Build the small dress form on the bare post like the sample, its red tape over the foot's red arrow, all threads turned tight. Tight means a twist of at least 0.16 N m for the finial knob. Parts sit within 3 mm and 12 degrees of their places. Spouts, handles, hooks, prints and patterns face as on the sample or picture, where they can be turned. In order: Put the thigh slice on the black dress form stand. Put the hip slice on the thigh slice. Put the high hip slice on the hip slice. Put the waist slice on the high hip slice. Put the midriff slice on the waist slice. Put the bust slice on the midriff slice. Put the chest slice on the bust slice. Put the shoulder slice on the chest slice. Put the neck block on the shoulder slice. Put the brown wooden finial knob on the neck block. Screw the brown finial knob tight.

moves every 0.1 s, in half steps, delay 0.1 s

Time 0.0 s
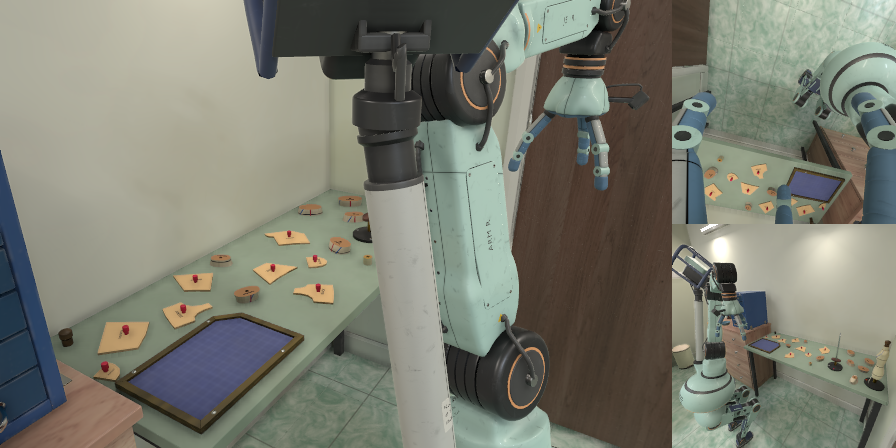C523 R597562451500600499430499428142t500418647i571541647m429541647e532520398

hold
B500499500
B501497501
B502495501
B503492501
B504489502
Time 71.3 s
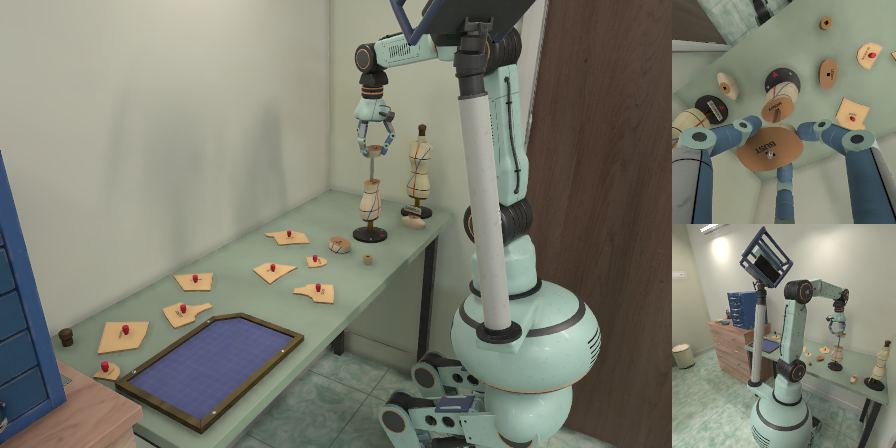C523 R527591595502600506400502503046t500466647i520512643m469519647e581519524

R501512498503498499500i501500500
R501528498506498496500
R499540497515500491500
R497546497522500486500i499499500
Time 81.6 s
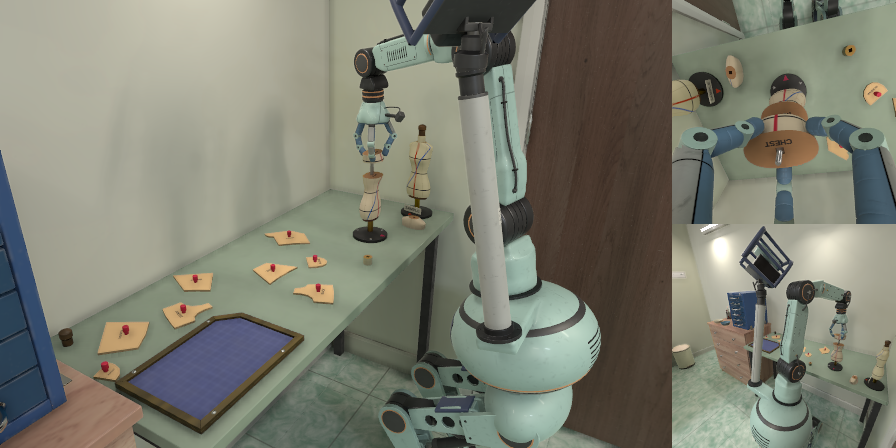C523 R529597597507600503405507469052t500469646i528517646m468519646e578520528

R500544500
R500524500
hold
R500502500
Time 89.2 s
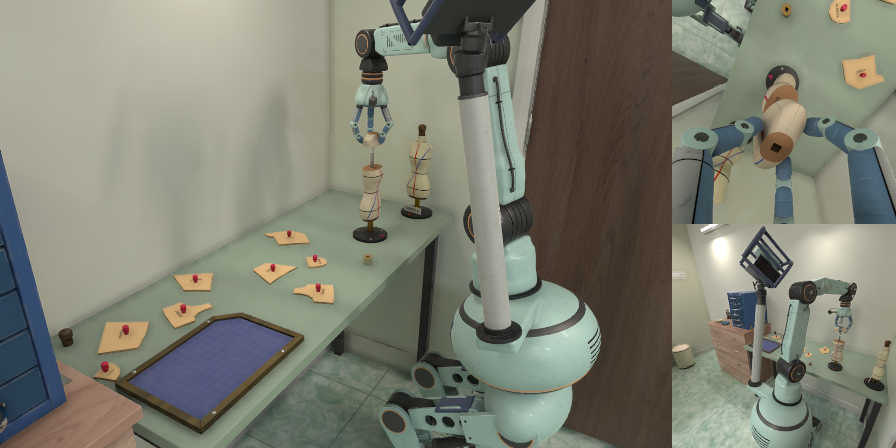C523 R527583600502600500415501553046t500467647i526515646m473515646e576520529

R499510502
R500512500
R500512500
R500510500
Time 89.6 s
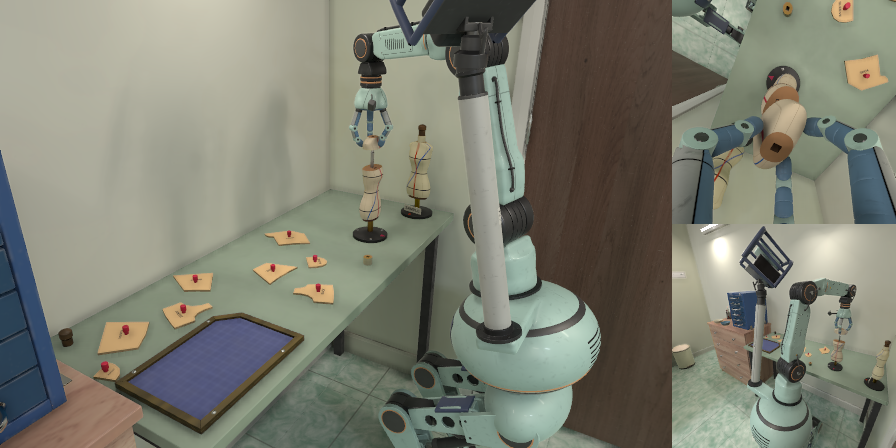C523 R527586600502600500415502553046t500467647i526515646m473515646e576520530

R500510500
R500510500
R500512500
R500512500
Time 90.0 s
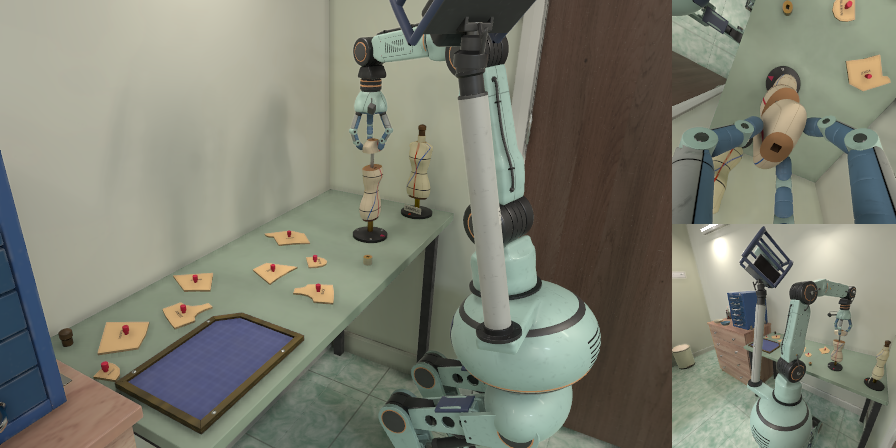C523 R527588600502600500415502553046t500467647i526515646m473515646e576520530

R500510500
R500510500
R500512500
R500512500
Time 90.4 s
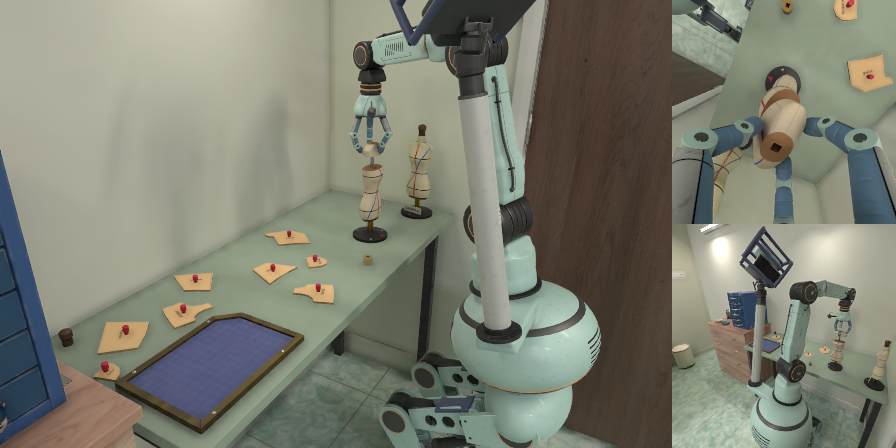C523 R527591600502600500415502553046t500467647i526515646m474515646e576520530

hold
hold
hold
R500516500498500499500
R500532500
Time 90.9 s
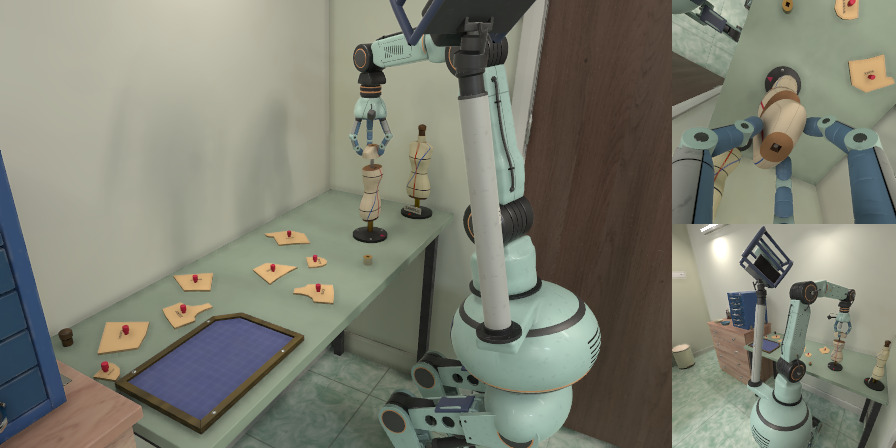C523 R527592600502600500415502553046t500467647i526515646m474515646e576520530

R499538502
R500532500
R500524500
R500514500
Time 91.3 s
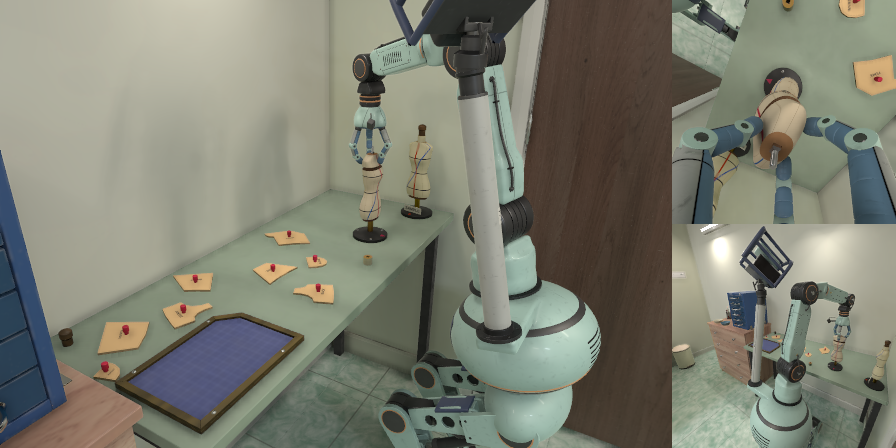C523 R527599600503600499415503553046t500467647i526514646m474515646e575521532

R500506500
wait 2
Rt500506498i498496499m502496499
R500500500t500501500i499500500m501500500
R500498500t500498500i502501500m498501500
R500496500t500496500i504502500m496502500
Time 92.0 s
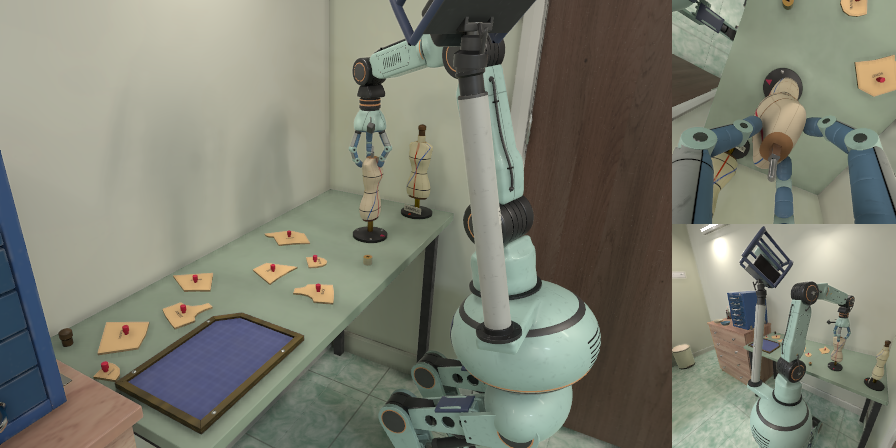C523 R527601600503600499415503553047t500466647i526515646m473516646e575521532

R500488500t500491500i511506500m490505500
R500476500
R500454500t500495499i507504500
R500436500t500499499
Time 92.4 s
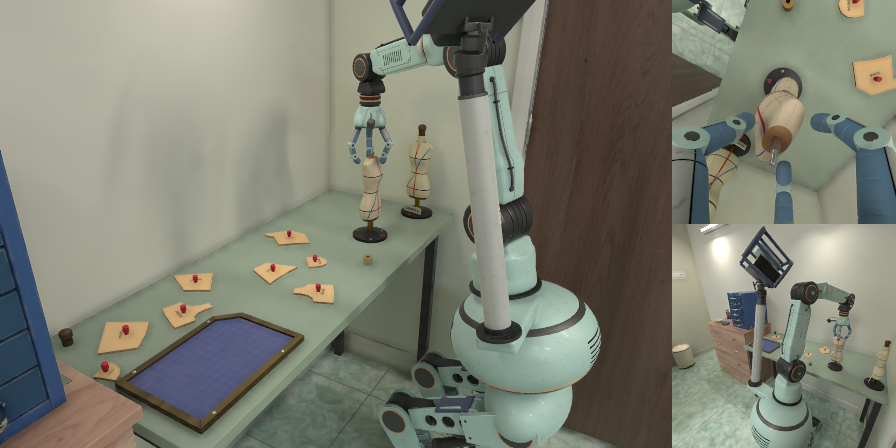C523 R526595600503600499415503553067t500457647i536521646m464520646e575521531

R500436500
R500448500
R500470500
hold
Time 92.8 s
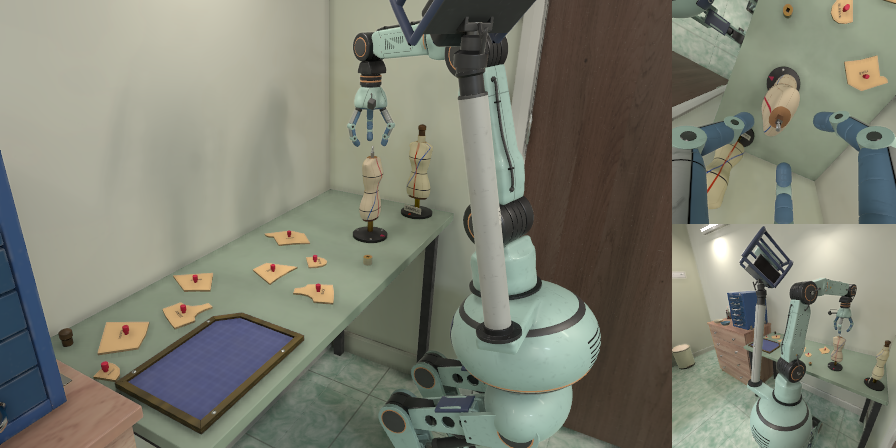C523 R526584600503600500415502553068t500457646i537521646m463521646e576520530

hold
hold
R491500485500498500500t500510500i491495500m509495500
R481500465t500503500i496498500m504498500
R470502436499494502500t500503500
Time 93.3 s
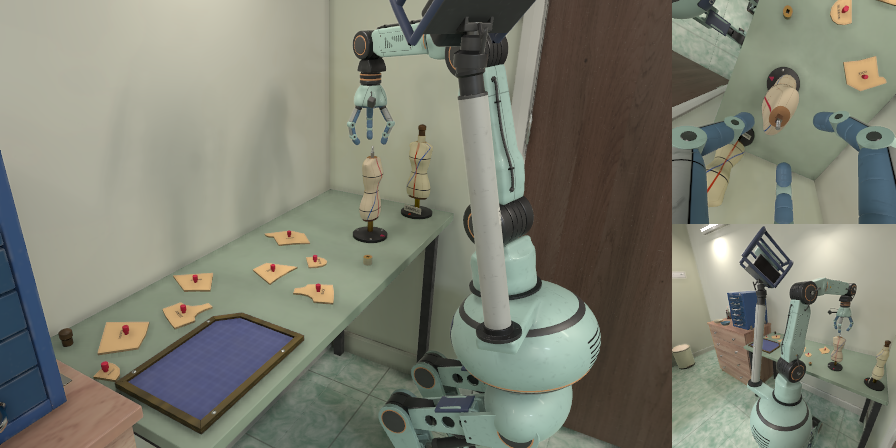C523 R526584599503600499415503552065t500459646i535520647m465520646e576520530

R469504413499492502500t500504500i496498500m504498500
R496508397500490500500t500504500
R526520393500490500500t500504500
R532552405497490501500i497498500m502499500
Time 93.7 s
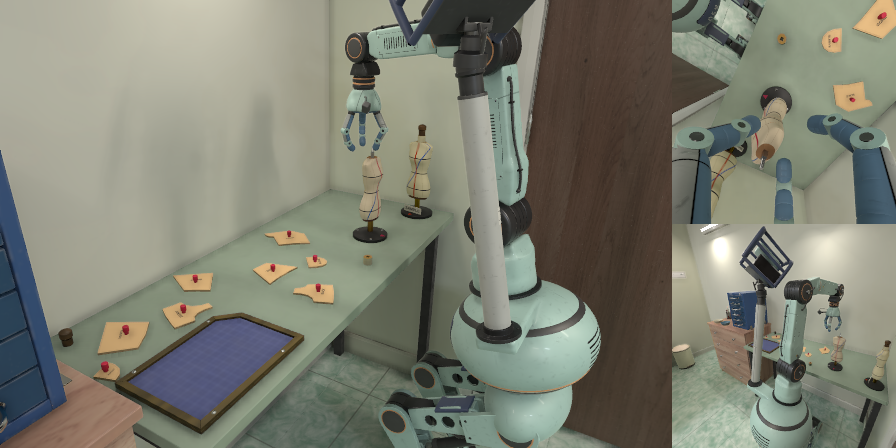C523 R521585582503600500412502548053t500466646i530517647m470517646e583518523

R522586422497490501500t500505499i493496498m506496498
R506608443497490501500t500501500i498499500m502499500
R495616454499492502500i501501501m499501501
R489618457i503502501
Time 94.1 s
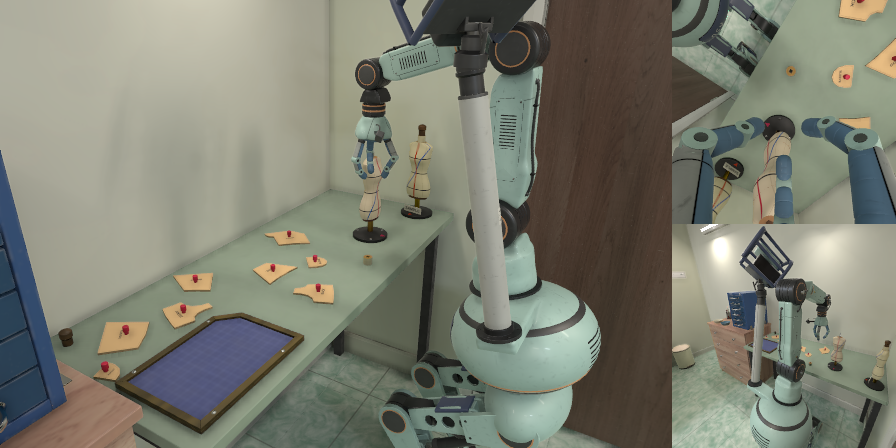C523 R526602565502600500409502541043t500469646i525514646m475514645e594517517

R488616459
R492612465
R495606472i501500500
R498590481499500502500
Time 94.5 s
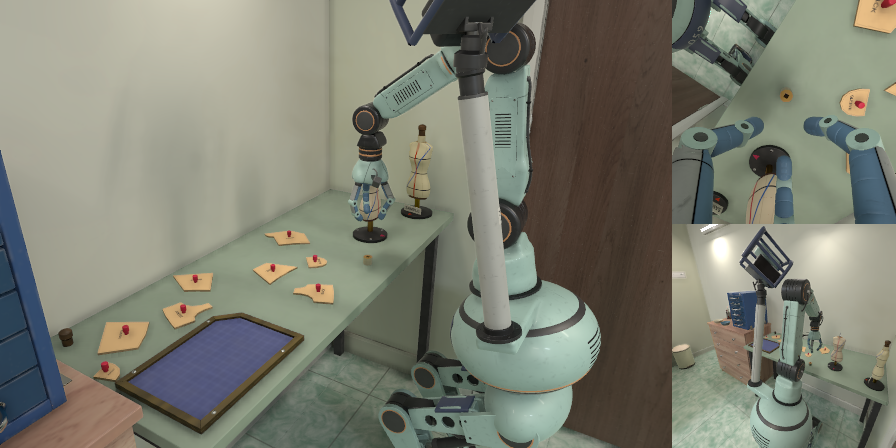C523 R524627556502600500408502539048t500468646i527516647m472516647e588518522

R500570491
R501550498
R500532500
R500514500
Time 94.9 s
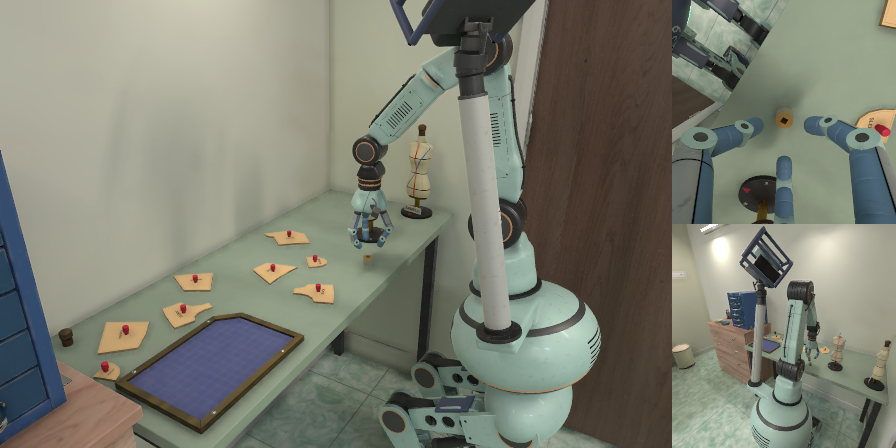C523 R524644553501600500408501539048t500468646i528516647m472516647e578520528

hold
hold
hold
R500514500t500505501i495497500m505497500
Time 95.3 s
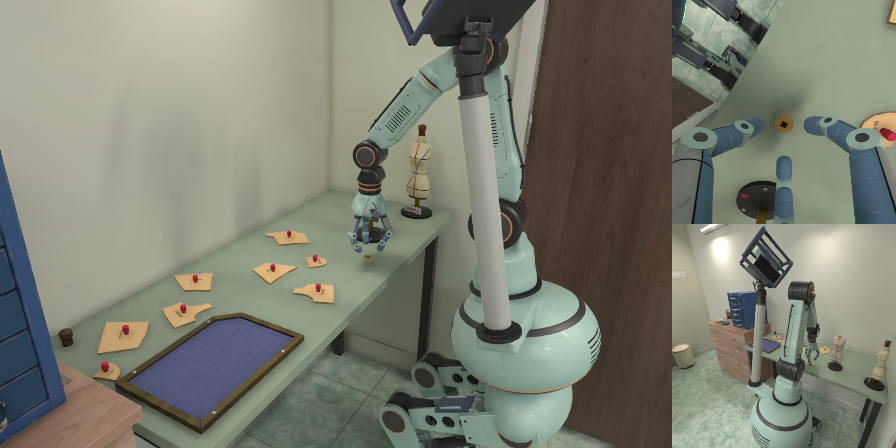C523 R524645553501600500408501539048t500468646i528516647m472516647e578520528

R500530500500502500500t500511501i489494500m511494500
R500538500t500511500m511494500
R500536500t500512500i489494500m511494500
R499526502502500501500t500505498i495497498m505497498
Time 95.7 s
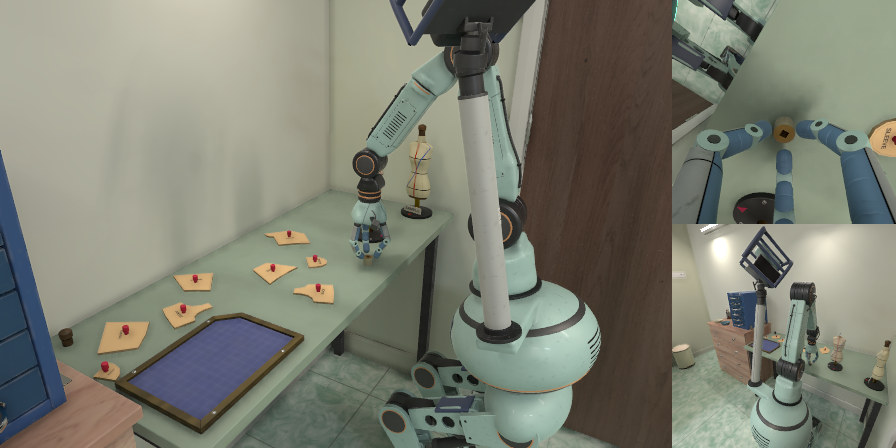C523 R524651553501600500408501540027t500478647i519511647m482511647e573521530

R499516502t500504500i496498500m504497500
R501508498t500503499i496498498m504497498
Rt500506498i492495497m508495497
R500502500t500509496i488493494m512493494
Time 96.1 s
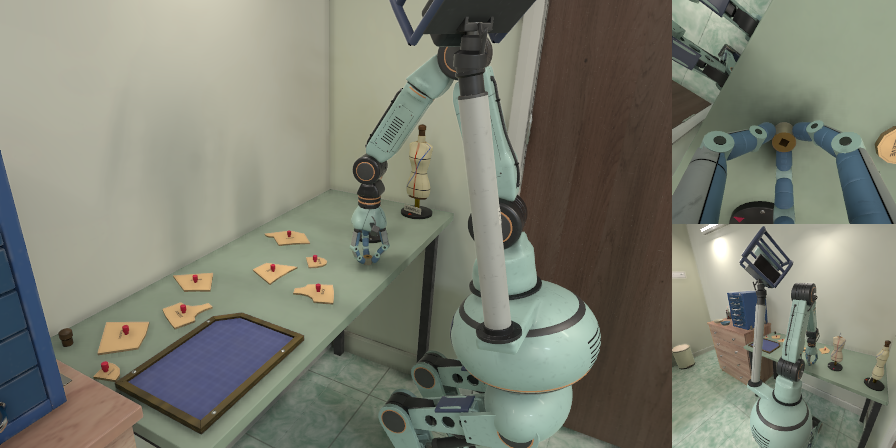C523 R524654553501600500408501540021t500482647i516509647m484509647e570522531

Rm512493494
hold
hold
R500482500
R499460502
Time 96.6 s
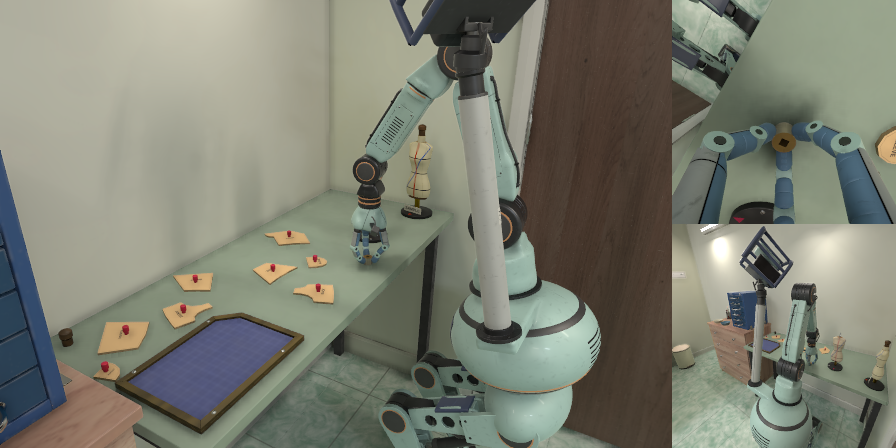C523 R524654553501600500408501540019t500482647i515509647m485509647e570522532

R497432507
R491410516500502500500
R481398531500506500500
R471396549500506500500
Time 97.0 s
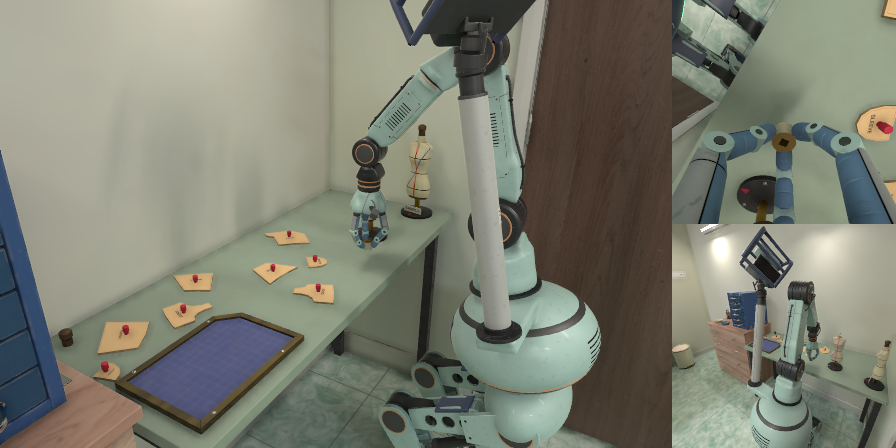C523 R523641555500600500408500540019t500482647i515509647m485509647e580519527

R466400559500506500500
R468400567500508500500
R478400569500510500500
R485398572500510500500
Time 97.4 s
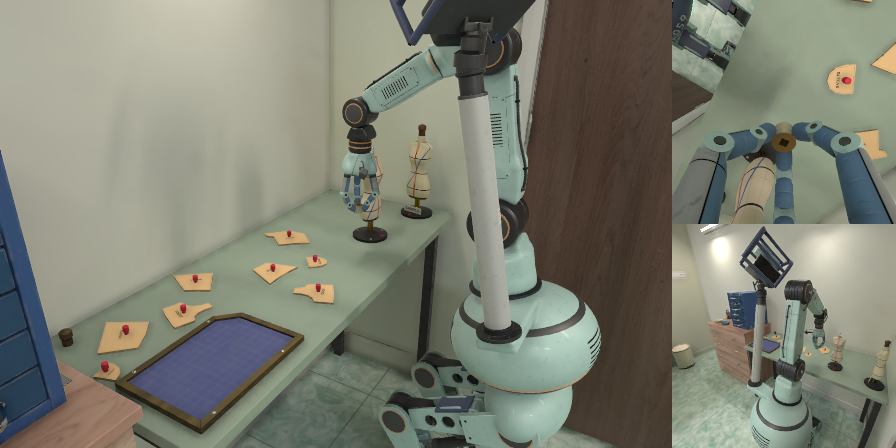C523 R516619567500600500411500545019t500482647i515509647m485509647e583519525

R498398572501510498500
R512400571501510498500
R526402569500508500500
R537404568502508501500
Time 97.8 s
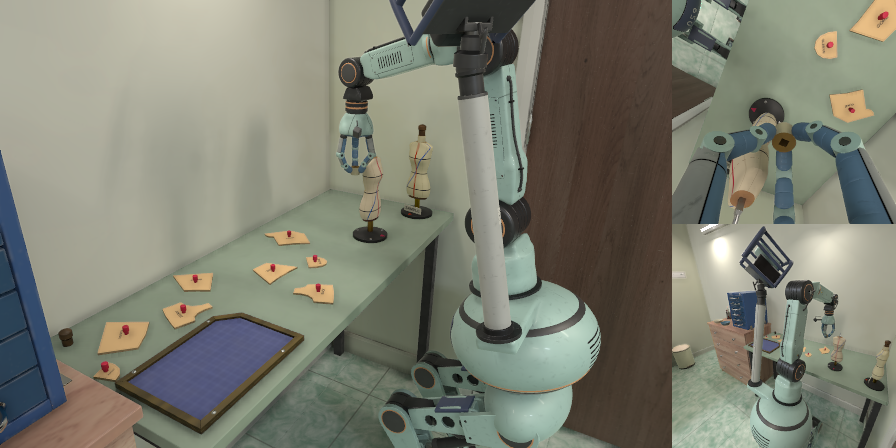C523 R516596582500600500414500552019t500482647i515509647m485509647e580519526

R544414564503508499500
R546430558501506498500
R538470546501504498500
R525514531501504498500
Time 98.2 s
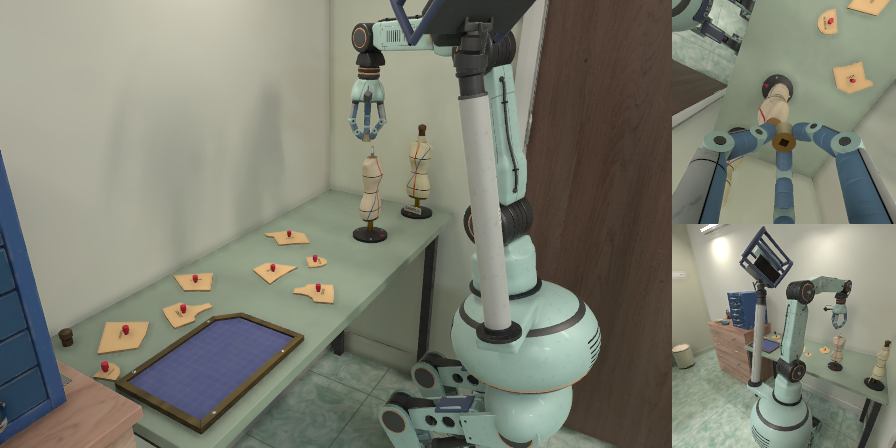C523 R525578595500600500417500556019t500482647i515509647m485509647e578519527

R513530515
R505526504
R500514500
hold
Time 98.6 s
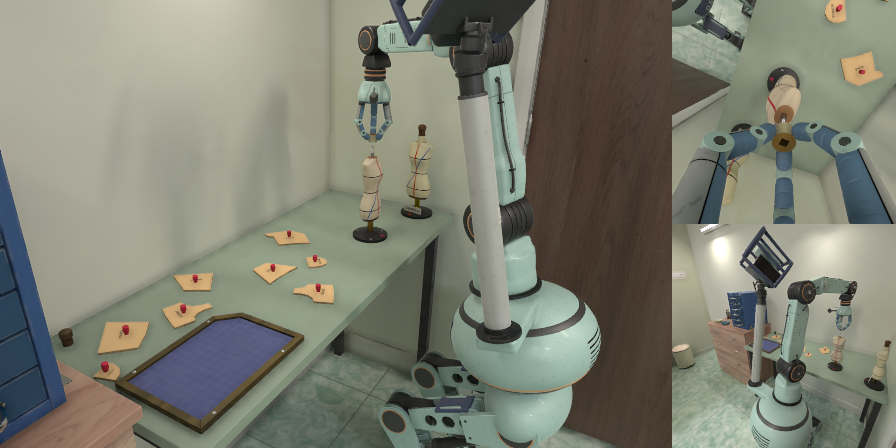C523 R528582599500600500418500558019t500482647i515509647m485509647e578520528

hold
hold
R502502501
R502508501
R499510502
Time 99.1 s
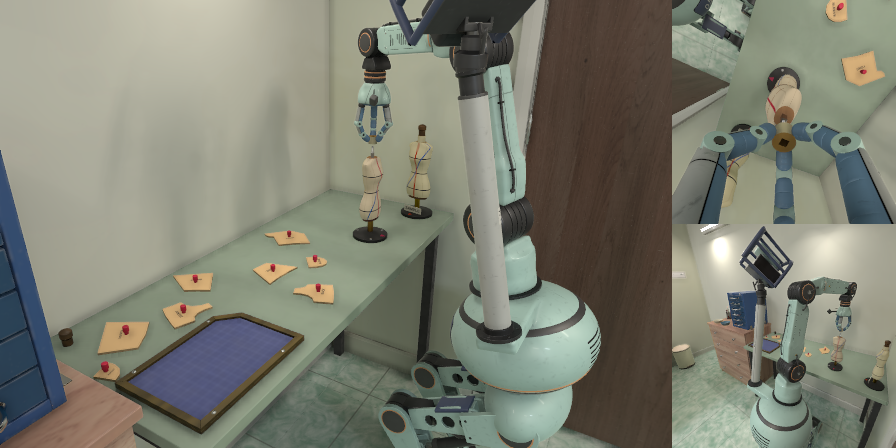C523 R528582599501600500418500558019t500482647i515509647m485509647e578520528

R499512502
R500512500
R501510498
R500510500
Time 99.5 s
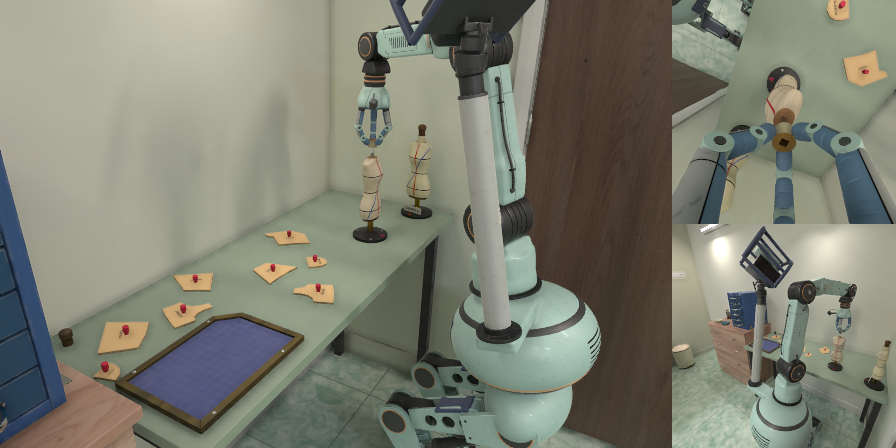C523 R528585599501600500418500558019t500482647i515509647m485509647e577520528

R500512500
R500512500
R500510500
R500510500
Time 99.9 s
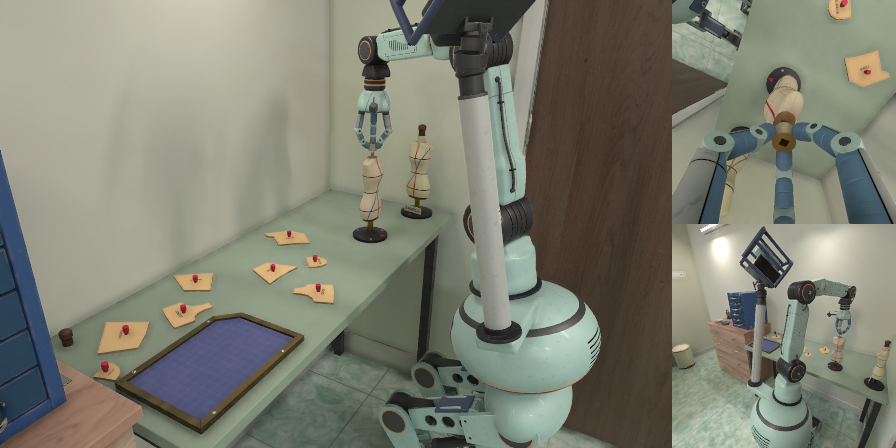C523 R528587599501600500418500558019t500482647i515509647m485509647e577520528

R500512500
R500512500
R500510500
R500510500
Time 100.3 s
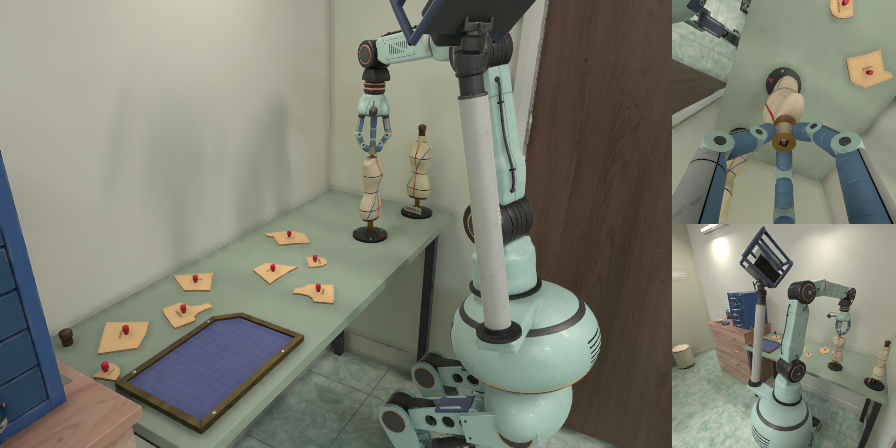C523 R528590599501600500418500558019t500482647i515509647m485509647e577520528

hold
R500502500
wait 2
R500504500
R500508500498500499500
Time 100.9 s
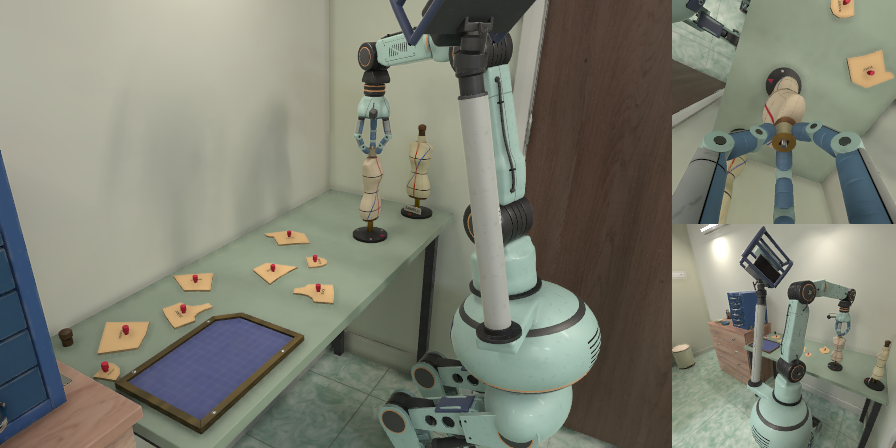C523 R528591599501600500418500558019t500482647i515509647m485509647e577520528

R500508500
hold
R500502500
hold
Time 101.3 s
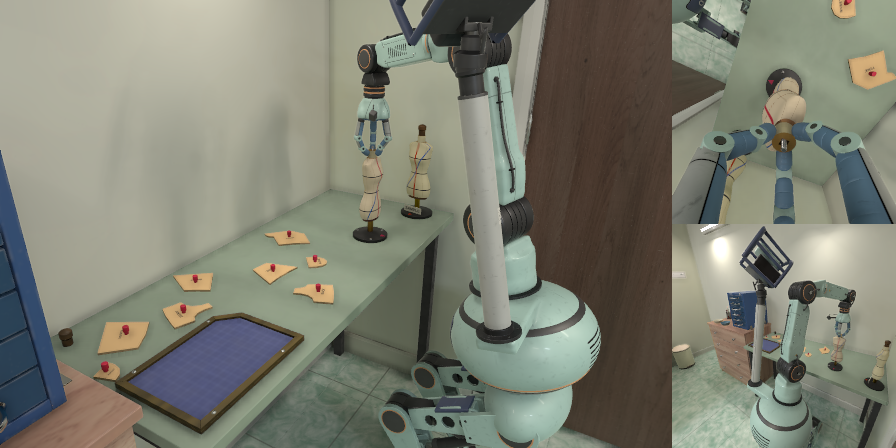C523 R528592599501600500418501558019t500482647i515509647m485509647e577520529

hold
Rm512495494
Rt500506497i492495496m509496496
Rt500502499i497498499m503498499
R500498500t500499500i501501500m499500500
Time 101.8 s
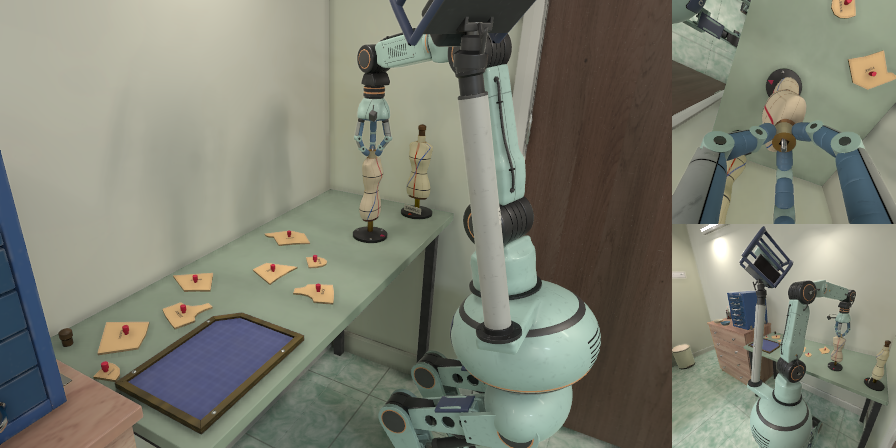C523 R528592599501600500418501558019t500482646i516509647m485509647e577520529

R500496500t500497500i502502500m497501500
R500496500t500495500i504503500m495502500
R500494500t500485499i512507499m487507499
R500488500t500489500i510506500m489506500
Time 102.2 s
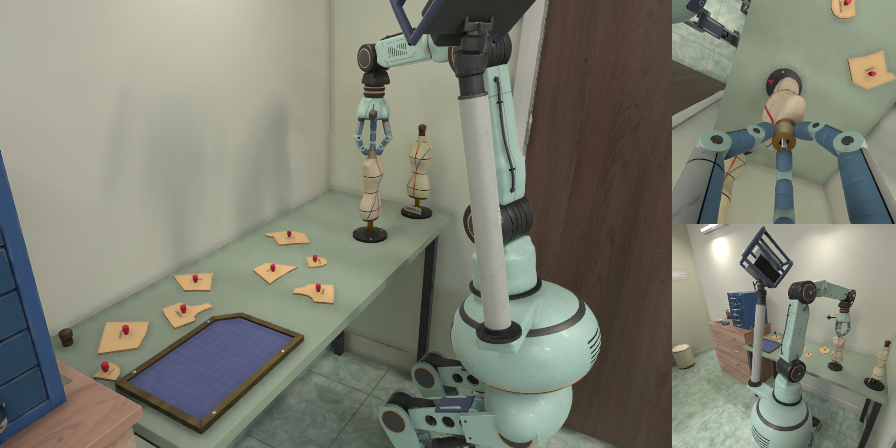C523 R528592599501600500418501558028t500478647i519511647m481511647e577520529

R500476500
R500468500m497502500
R500470500
R500476500
